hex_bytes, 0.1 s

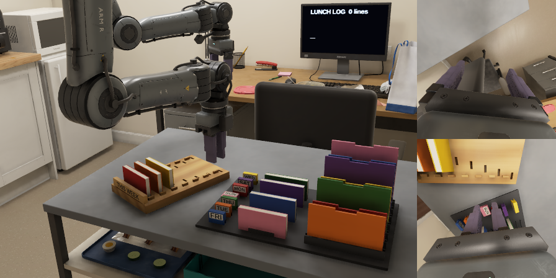R 0 458 1066, -1 100 0, 62 0 79, 25. L 31 362 1563, 0 100 0, -42 0 91, 94. Base. Camera 1410, -1 36 93, 100 4 0

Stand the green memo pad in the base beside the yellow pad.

6F187580480280D7A6BB6800800800800800800000800800800
